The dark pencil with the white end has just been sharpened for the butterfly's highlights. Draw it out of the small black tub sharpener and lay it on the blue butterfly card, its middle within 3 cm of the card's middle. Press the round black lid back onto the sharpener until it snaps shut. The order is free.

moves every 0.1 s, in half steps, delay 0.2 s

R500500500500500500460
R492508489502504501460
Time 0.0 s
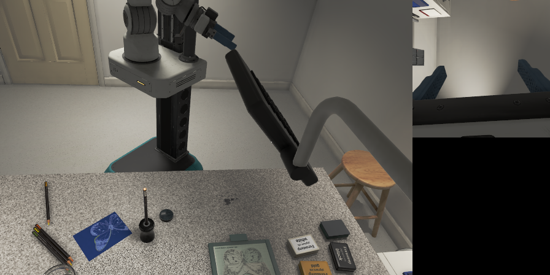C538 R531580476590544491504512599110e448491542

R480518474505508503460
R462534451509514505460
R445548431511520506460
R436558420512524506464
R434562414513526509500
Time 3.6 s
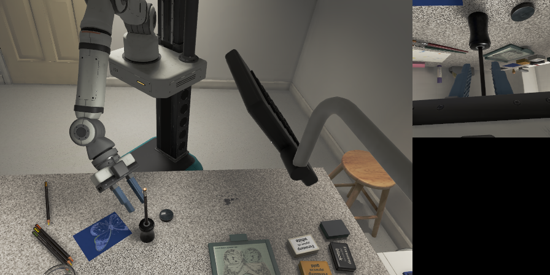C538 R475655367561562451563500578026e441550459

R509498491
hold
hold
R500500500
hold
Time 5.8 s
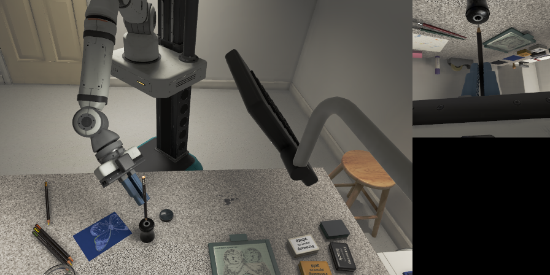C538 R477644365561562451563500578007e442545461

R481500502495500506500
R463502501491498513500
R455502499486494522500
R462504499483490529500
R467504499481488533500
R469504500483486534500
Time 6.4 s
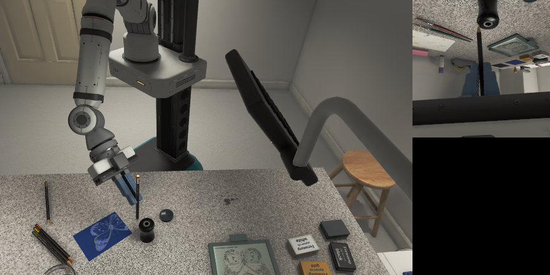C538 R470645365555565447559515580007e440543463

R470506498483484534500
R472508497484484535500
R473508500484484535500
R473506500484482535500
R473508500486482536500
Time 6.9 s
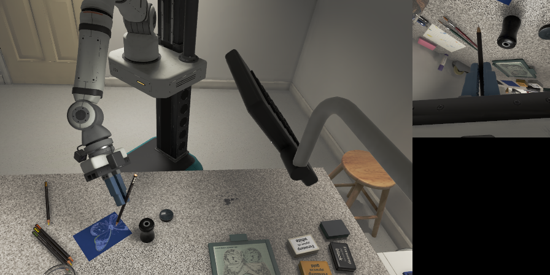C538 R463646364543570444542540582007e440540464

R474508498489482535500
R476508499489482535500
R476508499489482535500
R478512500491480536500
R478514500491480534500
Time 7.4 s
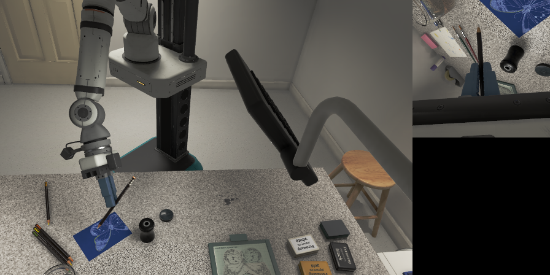C538 R457648364531575441513558580007e441539464

R480516499493480535500
R482516500493480535500
R485516499495478536500
R485518499496478534500
R488520498496478534500
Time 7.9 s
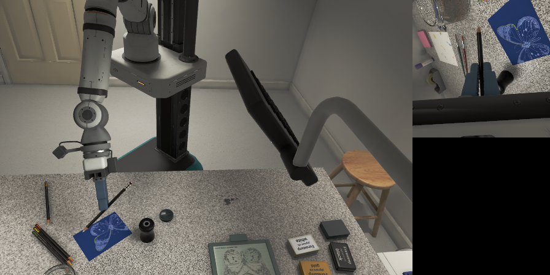C538 R452652364518578440481563575007e442541464

R489522499496478534500
R491522500498478535500
R494520499498478535500
R494520499500476534500
R496522500500476534500
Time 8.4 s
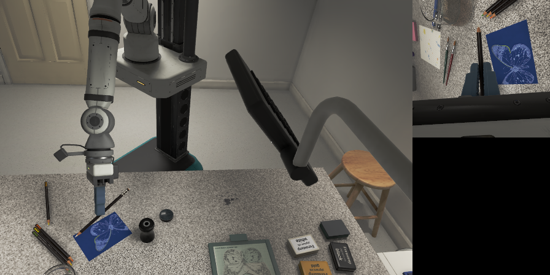C538 R449658363506580440449554567007e445544462

R496524500500478534500
R498522499501478532500
R498522499503476533500
R498524499503476533500
R498524499505476534500
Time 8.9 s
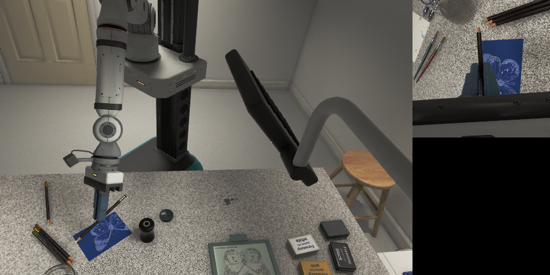C538 R448663363495580440423535554007e448548460

R500524500505476534500
R500528500506478532500
R501534498505478530500
R498538499505484521500
R500540500503490513500
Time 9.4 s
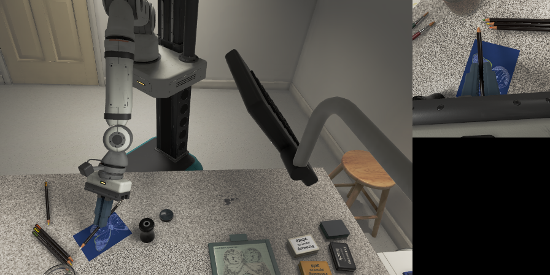C538 R448670363484579441407509537007e452554457

R500534500502496505500
R500526500
R500514500
hold
hold
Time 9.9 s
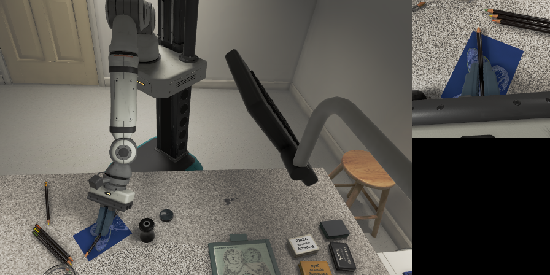C538 R447678363481579442405500531007e453561455

hold
hold
R500498500500500500510
R500498500500500500508
hold
hold
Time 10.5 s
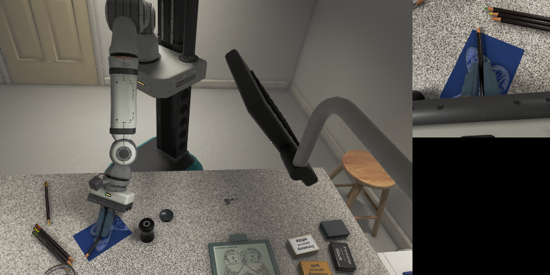C538 R447679363481579442405500531016e453560455

hold
hold
hold
hold
R502474501500500500540
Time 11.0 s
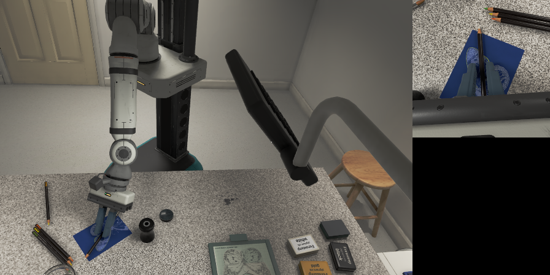C538 R447678363481579442405500531015e453560455

R507446504497500501540
R523416512496496500540
R543412525494494499539
R570422534496490500500
R590446544498486499500
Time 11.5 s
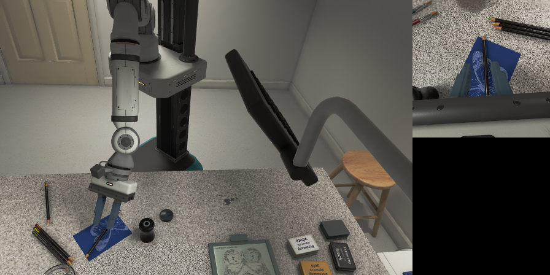C538 R453662366483577438404501528043e455549460

R604474552500484500500
R608496553503482499500
R608518553504482500500
R600534550504482500500
R578556540506486501500
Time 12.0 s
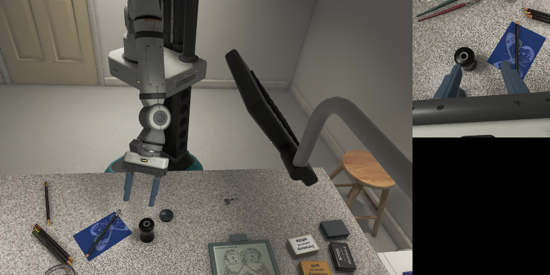C538 R479660378492578438401501514060e467539468

R556566527506490501500
R529562513506494501500
R512544506
R504522502
R502508501
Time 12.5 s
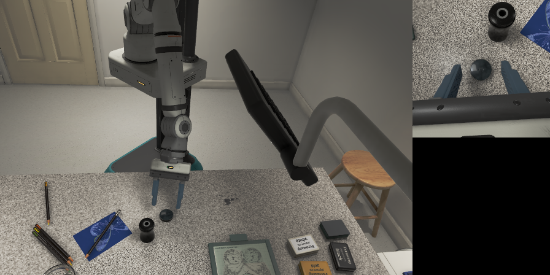C538 R489672384495580441400500507060e475547465

hold
hold
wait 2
R498512490500500500494
R498526481
R498532481
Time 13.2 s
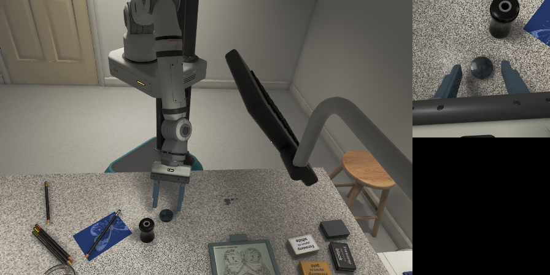C538 R489674384495580441400500507060e475549465

R501526489
R499512497
R500504500
hold
hold
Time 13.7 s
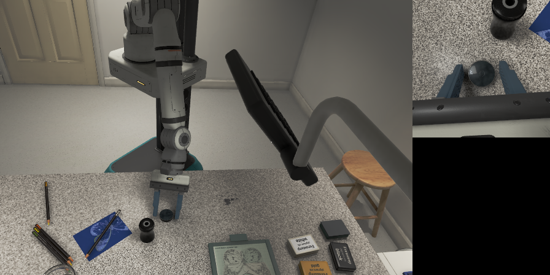C538 R489679380495580441400500507054e475554462

R500500500
R500500500500500500460
R500500500500500500460
R500500500500500500460
R500500500500500500460
R500500500500500500490
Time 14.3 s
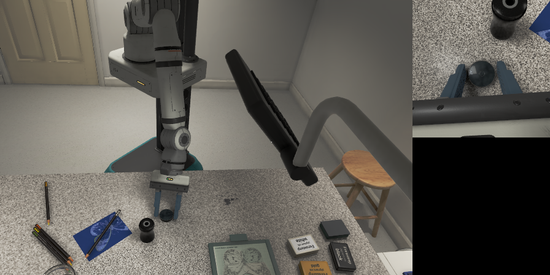C538 R489679380495580441400500507041e475554462

R500500500500500500490
R500496500500500500490
R500476500
R498448499
R497418494499502502500
R489404486500504504500
R477414466501506503500
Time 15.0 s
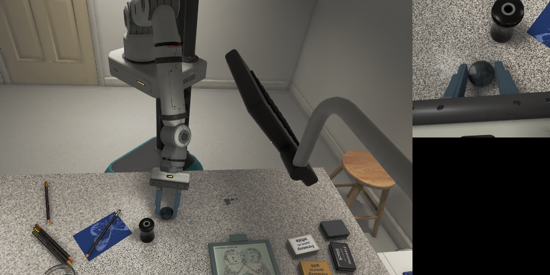C538 R489673380495580440400500507041e474548465

R463436445502508501500
R455472434501508498500
R458498438502508496500
R467512451
R479512467498504499500
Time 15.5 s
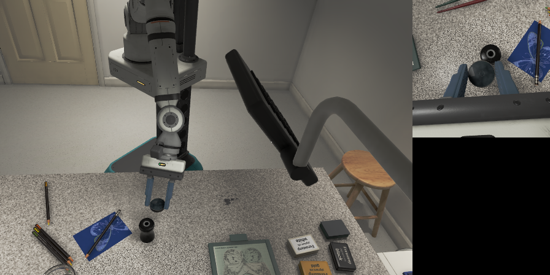C538 R482657369491581441401499513041e468545465

R489508483
hold
hold
hold
hold
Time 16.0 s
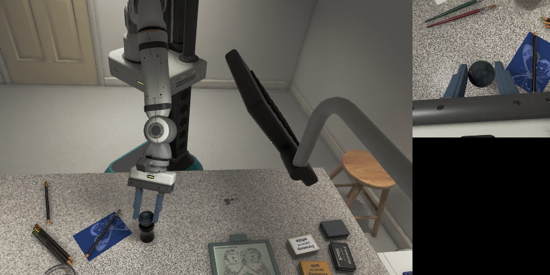C538 R478659363491580441401500516041e466548462

R501508498
R499516497
R499520497
R500518500
R501518503
R502516501
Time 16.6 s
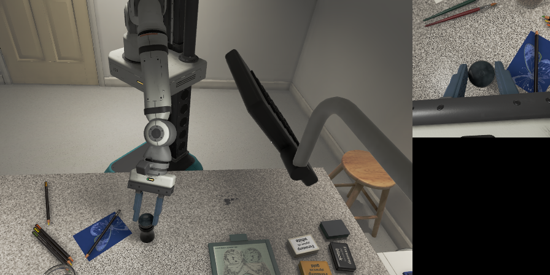C538 R478662362491580441401500516041e467551461

R500514500
R500514500
R500514500
R499518502
hold
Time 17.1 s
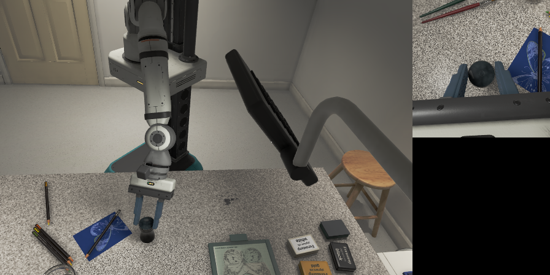C538 R478665363491580441401500516041e467553460

hold
R500510500
R500504500
hold
hold
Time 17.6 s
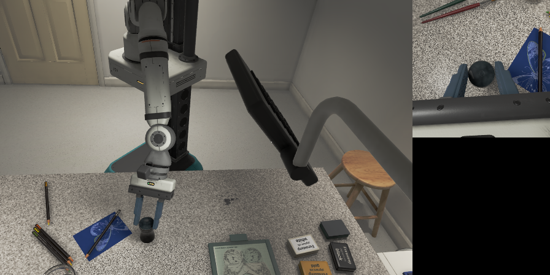C538 R478666363490580441401500516041e467553460

R500500500500500500500
hold
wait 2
R500500500500500500519
hold
hold
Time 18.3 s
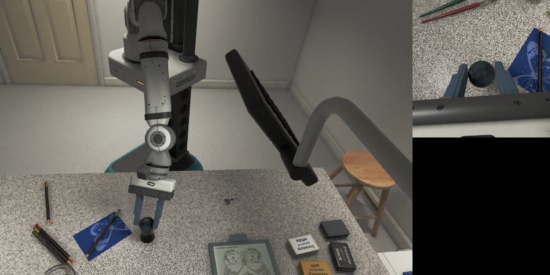C538 R478666362490580441401500516041e467553460

hold
hold
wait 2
R500486504
R500468509501500498500
R503446520
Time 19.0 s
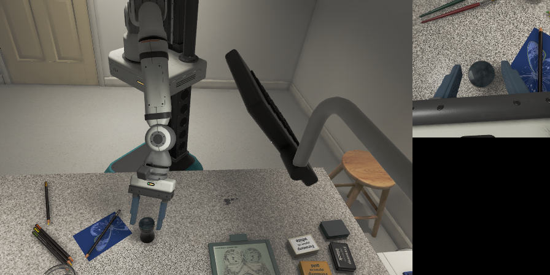C538 R478666362490580441401500516060e467552461

R506434532
R507438542
R506448541
R503466533502500501500
R503478524
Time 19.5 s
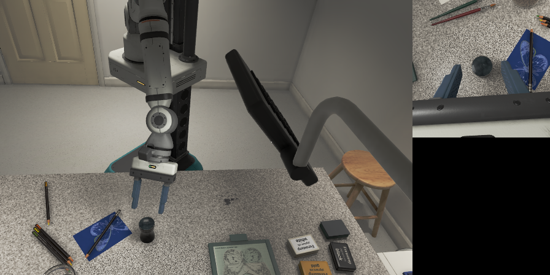C538 R479652370491580441401501516060e467539468

R502488514
hold
hold
hold
hold
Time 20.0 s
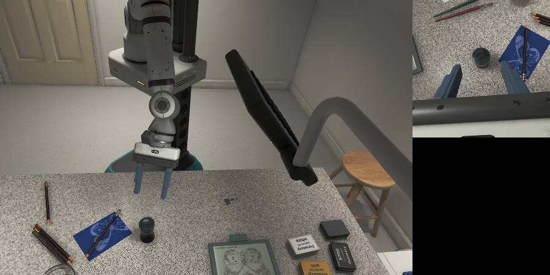C538 R479648374491581442401500515060e467535471

hold
hold
hold
R502500501
hold
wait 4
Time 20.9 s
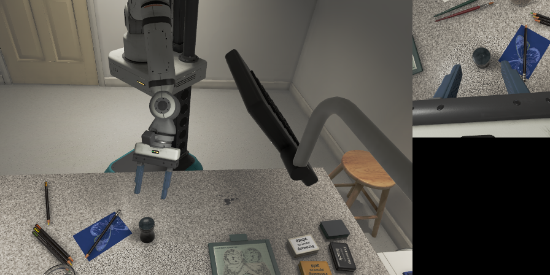C538 R479648374491581442401500515060e467535470

hold
hold
hold
hold
hold
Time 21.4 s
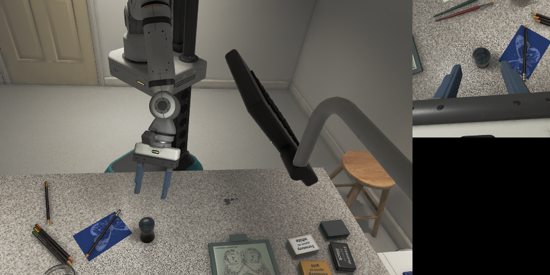C538 R479648374491581442401500515060e467535470

done
